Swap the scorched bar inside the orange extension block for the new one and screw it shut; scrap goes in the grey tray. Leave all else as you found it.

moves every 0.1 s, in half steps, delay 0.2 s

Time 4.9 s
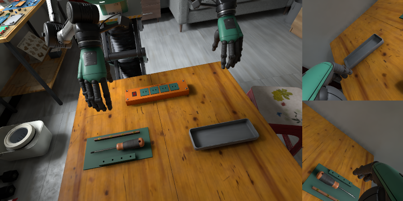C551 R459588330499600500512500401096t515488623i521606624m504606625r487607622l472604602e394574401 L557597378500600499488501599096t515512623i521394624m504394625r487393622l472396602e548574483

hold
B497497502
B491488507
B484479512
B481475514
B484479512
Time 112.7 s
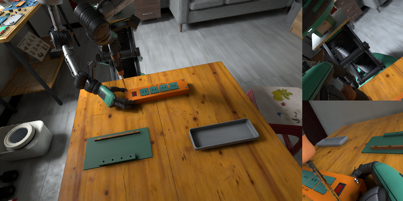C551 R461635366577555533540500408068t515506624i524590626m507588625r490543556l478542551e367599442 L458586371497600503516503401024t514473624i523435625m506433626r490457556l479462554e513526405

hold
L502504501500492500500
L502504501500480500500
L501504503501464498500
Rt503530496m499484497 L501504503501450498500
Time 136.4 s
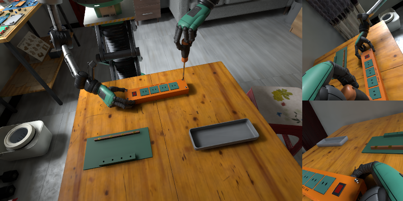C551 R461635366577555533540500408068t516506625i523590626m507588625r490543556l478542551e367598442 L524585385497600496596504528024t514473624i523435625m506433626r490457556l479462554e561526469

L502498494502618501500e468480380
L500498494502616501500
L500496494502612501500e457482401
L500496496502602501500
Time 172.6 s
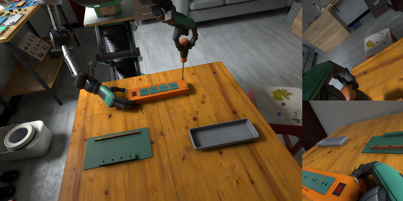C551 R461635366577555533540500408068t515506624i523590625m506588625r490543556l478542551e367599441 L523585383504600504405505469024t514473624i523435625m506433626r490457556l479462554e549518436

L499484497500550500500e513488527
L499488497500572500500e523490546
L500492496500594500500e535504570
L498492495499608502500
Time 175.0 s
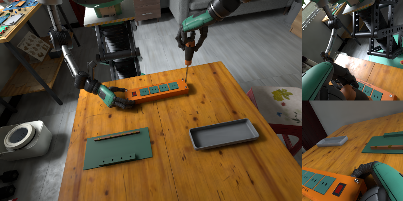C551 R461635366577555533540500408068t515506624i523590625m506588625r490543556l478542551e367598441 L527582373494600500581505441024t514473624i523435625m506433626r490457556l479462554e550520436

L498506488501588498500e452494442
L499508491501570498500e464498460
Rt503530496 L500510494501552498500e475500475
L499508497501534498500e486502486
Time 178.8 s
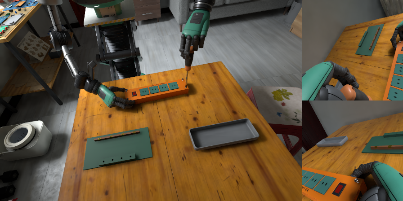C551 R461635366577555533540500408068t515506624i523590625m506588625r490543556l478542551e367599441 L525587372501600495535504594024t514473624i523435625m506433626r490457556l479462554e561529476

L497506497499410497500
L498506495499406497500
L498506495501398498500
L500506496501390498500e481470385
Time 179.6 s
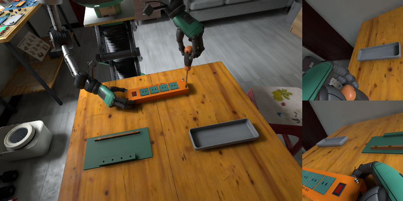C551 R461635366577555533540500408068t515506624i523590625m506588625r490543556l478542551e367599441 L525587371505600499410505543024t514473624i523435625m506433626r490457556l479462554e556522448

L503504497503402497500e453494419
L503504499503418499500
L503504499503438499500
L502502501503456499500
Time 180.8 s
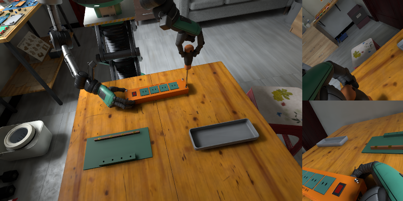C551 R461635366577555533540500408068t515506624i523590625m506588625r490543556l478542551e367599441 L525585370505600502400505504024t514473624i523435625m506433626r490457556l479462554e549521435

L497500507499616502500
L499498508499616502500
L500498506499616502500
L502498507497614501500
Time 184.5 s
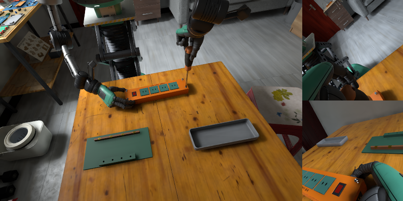C551 R461635366577555533540500408068t515506624i523590625m506588625r490543556l478542551e367599441 L528587371496600503515504401024t514473624i523435625m506433626r490457556l479462554e540522423

L500504500500490500500
L499504502500480500500
L501504503500466500500e509500510
L500504504500452500500
L500504504500434500500
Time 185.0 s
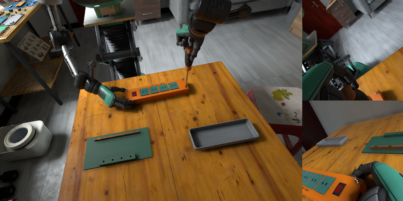C551 R461635366577555533540500408068t515506624i523590625m506588625r490543556l478542551e367599441 L527587372496600503524504403024t514473624i523435625m506433626r490457556l479462554e541522424

L500504506500420500500
L500504506500404500500e545500561
L498504506500394500500
L496504505500388500500
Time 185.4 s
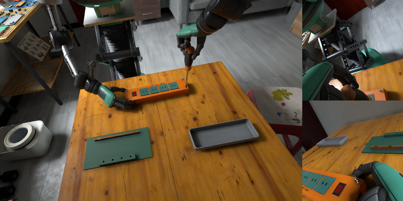C551 R461635366577555533540500408068t515506624i523590625m506588625r490543556l478542551e367599441 L527587372495600500572503431024t514473624i523435625m506433626r490457556l479462554e548523432

L496504505500388500500
L496504505500388500500e542504607
L495504502500388500500
L493504502499388502500
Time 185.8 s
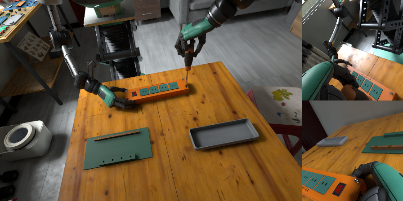C551 R461635366577555533540500408068t515506624i523590625m506588625r490543556l478542551e367599441 L526587373498600497600502501024t514473624i523435625m506433626r490457556l479462554e557524452

L493506502499392502500
L496506500500400500500
L496506499500408500500
L494506498500412500500
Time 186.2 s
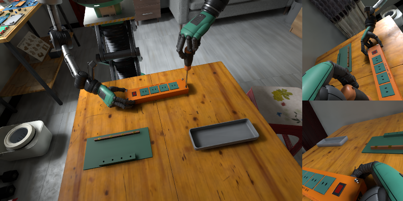C551 R461635366577555533540500408068t515506624i523590625m506588625r490543556l478542551e367598441 L525587373500600496578503562024t514473624i523435625m506433626r490457556l479462554e561526470

L494506498500414500500
L497506497500414500500
L500506496501412498500
L498506495499406497500
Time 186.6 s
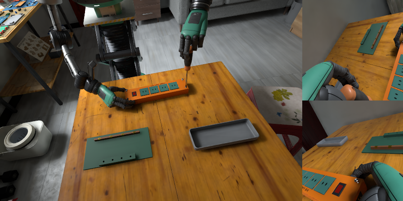C551 R461635366577555533540500408068t515506624i523590625m506588625r490543556l478542551e367598441 L524587372502600496529503596024t514473624i523435625m506433626r490457556l479462554e561528475

L498504493499400497500
L500504494501394498500
L503506493501390498500e479472386
L505504493501388498500e469472382
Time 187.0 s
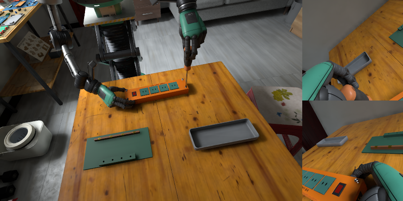C551 R461635366577555533540500408068t515506624i523590625m506588625r490543556l478542551e367598441 L524587371504600498455503589024t514473624i523435625m506433626r490457556l479462554e560526464

L506504496501388496500e458474382
L505504498503388497500
L505504498503392497500e451490405
L504504500503404499500
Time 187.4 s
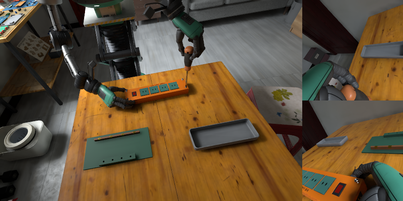C551 R461635366577555533540500408068t515506624i523590625m506588625r490543556l478542551e367599441 L525587370504600501409503542024t514473624i523435625m506433626r490457556l479462554e553521442

L504504500501422498500
L502504501501440498500
L502500501501462498500
L500492500
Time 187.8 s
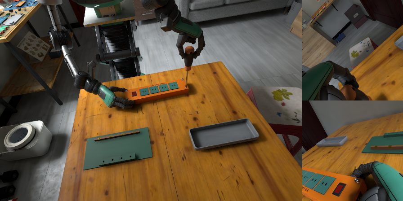C551 R461635366577555533540500408068t515506624i523590625m506588625r490543556l478542551e367599441 L526587370503600504403503477024t514473624i523435625m506433626r490457556l479462554e546522431

L500488500502502501500
L500488500500518500500
L499494502500536500500
L497498503500558500500
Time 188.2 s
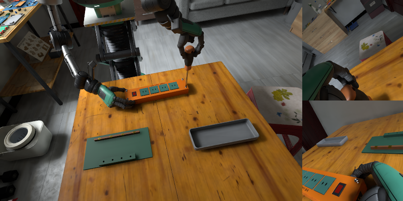C551 R461635366577555533540500408068t515506624i523590625m506588625r490543556l478542551e367599441 L526585370503600504403504475024t514473624i523435625m506433626r490457556l479462554e546522430

L495498502499580502500
L495498502499600502500
L494500504499612502500e545502593
L495500507499616502500
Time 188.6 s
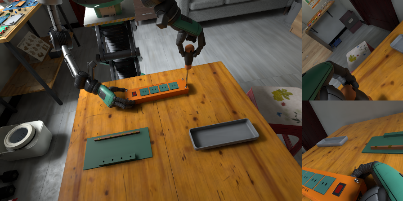C551 R461635366577555533540500408068t515506624i523590625m506588625r490543556l478542551e367599441 L526585370504600503402503518024t514473624i523435625m506433626r490457556l479462554e552521440

L494500509499616502500
L496500509499618502500
L499498508497614503500
L502498507499604504500
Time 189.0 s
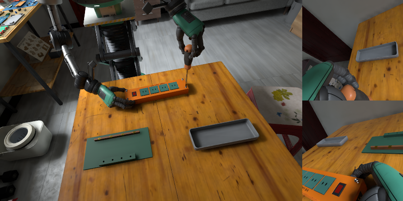C551 R461635366577555533540500408068t515506624i523590625m506588625r490543556l478542551e367599441 L524585371505600500454503589024t514473624i523435625m506433626r490457556l479462554e560525463

L502498505499596504500
L503498503499592504500
L505498504499588504500
L506498502499586504500
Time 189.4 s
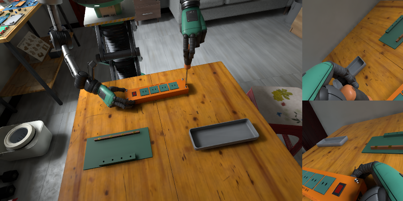C551 R461635366577555533540500408068t515506624i523590625m506588625r490543556l478542551e367599441 L524585372504600497523502597024t514473624i523435625m506433626r490457556l479462554e561528475

L506498502499588504500
L504498501499590504500
L504496501499596504500e497482432
L504498500501606503500
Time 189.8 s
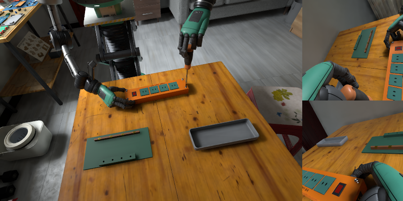C551 R461635366577555533540500408068t515506624i523590625m506588625r490543556l478542551e367599441 L525585373501600495569503572024t514473624i523435625m506433626r490457556l479462554e561527471

L507494498499614502500
L505498498501618503500
L505498498501618503500e458488382
L504498495502618501500
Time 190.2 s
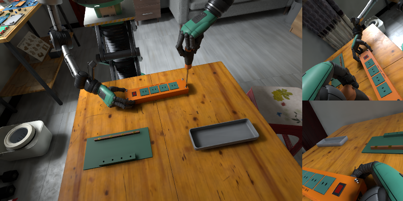C551 R461635366577555533540500408068t515506624i523590625m506588625r490543556l478542551e367599441 L527585373497600495600503495024t514473624i523435625m506433626r490457556l479462554e557525452

L502496494503616499500e443488395
L500498494503612499500
L502498494503600499500e448488430
L501498496503586499500
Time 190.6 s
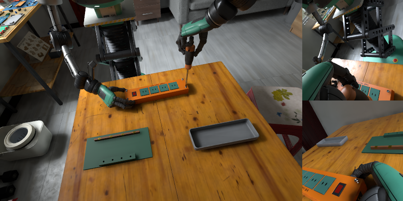C551 R461635366577555533540500408068t515506624i523590625m506588625r490543556l478542551e367599441 L527585372495600499572503431024t514473624i523435625m506433626r490457556l479462554e547523431

L500496496501568498500
L499498497501550498500
L498498499501530498500
L500498500501514498500
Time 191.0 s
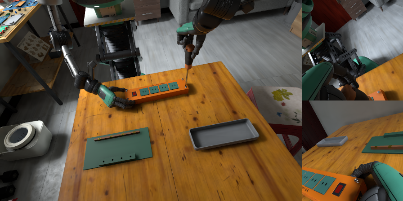C551 R461635366577555533540500408068t515506624i523590625m506588625r490543556l478542551e367599441 L528585371495600502520503402024t514473624i523435625m506433626r490457556l479462554e541521424

hold
hold
hold
L499500502500498500500
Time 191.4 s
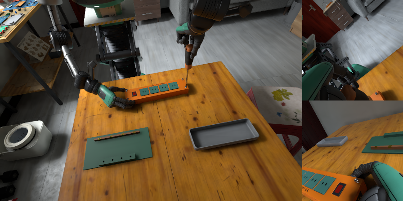C551 R461635366577555533540500408068t515506624i523590625m506588625r490543556l478542551e367599441 L528585371496600503515503401024t514473624i523435625m506433626r490457556l479462554e540521424

L499502502
L501506503
L502506501
L500508500
L500508500
L499506502
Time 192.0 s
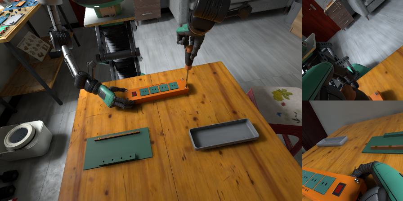C551 R461635366577555533540500408068t515506624i523590625m506588625r490543556l478542551e367599441 L528586371496600503515503401024t514473624i523435625m506433626r490457556l479462554e541522424

hold
hold
hold
L500504500500490500500
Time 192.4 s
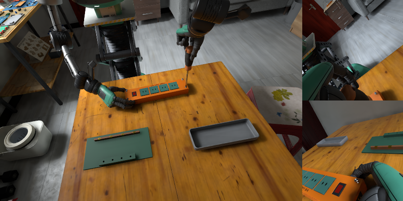C551 R461635366577555533540500408068t515506624i523590625m506588625r490543556l478542551e367599441 L528587372496600503515503401024t514473624i523435625m506433626r490457556l479462554e541522424

L499504502500480500500e503498503
L501504503500464500500
L501504503500450500500
L500504504500434500500
Rt501530497m500484498 L500504506500420500500e535504542
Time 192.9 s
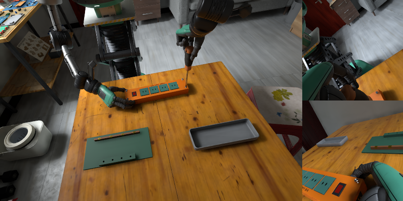C551 R461635366577555533540500408068t515506624i523590625m506588625r490543556l478542551e367599441 L527587372496600502537503407024t514473624i523435625m506433626r490457556l479462554e542522426

L500504506500404500500
L500504506500394500500
L498504506500388500500e553504594
L496504505500388500500
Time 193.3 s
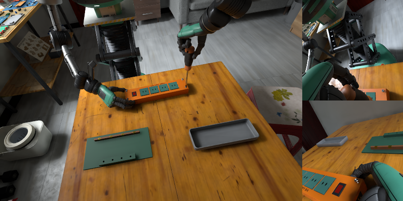C551 R461635366577555533540500408068t515506625i523590625m507588625r490543556l478542551e367599441 L527587372496600499584503446024t514473624i523435625m506433626r490457556l479462554e551523437

L494504504500388500500
L496504505500388500500
L495506502500388500500
L495506502500388500500
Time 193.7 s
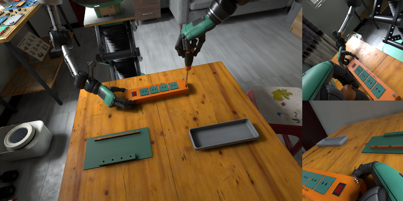C551 R461635366577555533540500408068t515506625i523590625m507588625r490543556l478542551e367599441 L526587373498600497599502511024t514473624i523435625m506433626r490457556l479462554e559525458

L494506500500398500500
L494506500499408502500
L494506498500412500500
L496506499500414500500
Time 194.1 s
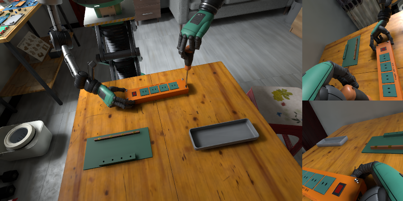C551 R461635366577555533540500408068t515506625i523590625m507589625r490543556l478542551e367599441 L525587373501600496560502580024t514473624i523435625m506433626r490457556l479462554e561528473

L497506497498414499500
L499506497501410498500
L498506495501406498500e501484455
L500506494501400498500
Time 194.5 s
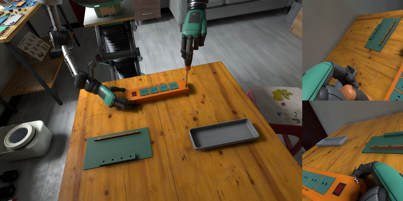C551 R461635366577555533540500408068t515506625i523590625m507589625r490543556l478542551e367599441 L525587372503600497504503600024t514473624i523435625m506433626r490457556l479462554e561528474

L502506494501394498500e487468402
L502506494501388498500
Rt503530496 L504504495501386496500
L504504495501388496500e460478385
